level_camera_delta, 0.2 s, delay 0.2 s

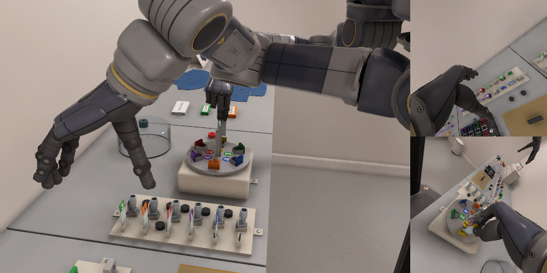R 58 436 1024, -7 100 -6, -11 -6 -99, 0, tips 15 40 124, 23 52 125, 6 52 125, -10 43 56, -22 42 51. L -126 253 397, 0 100 0, 98 0 -18, 96, tips 15 12 123, 21 -106 124, 4 -106 125, -13 -107 122, -28 -104 102. Base. Camera 612, 1 44 90, 100 -1 0

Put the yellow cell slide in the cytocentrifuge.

R500517500500500500500t502513495i499493497m499494497r500500500l500500500 L500500500500500500500 B500500500
